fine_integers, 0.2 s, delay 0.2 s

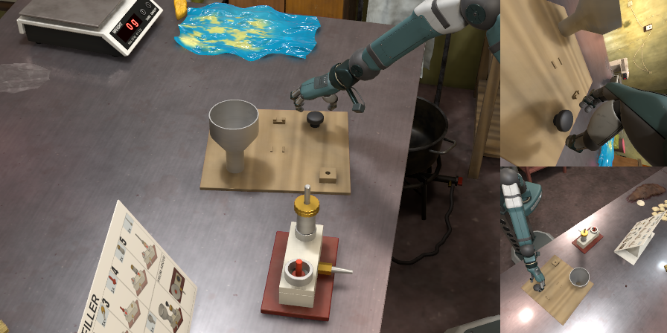R 391 -567 75, -22 -42 -88, 90 -45 -1, 59, tips 15 10 124, 24 84 126, 6 84 125. Base. Camera 1096 990 1334, -24 -72 -65, -94 33 -1
39078,-56681,7456,24022,14908,-6080,5929,1479,991,12403,2410,8415,12554,642,8425,12524,0,0,0

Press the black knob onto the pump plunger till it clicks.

39090,-56693,5172,23979,14845,-6025,5135,1493,1353,12409,2409,8205,12555,642,8125,12524,-2,0,-6
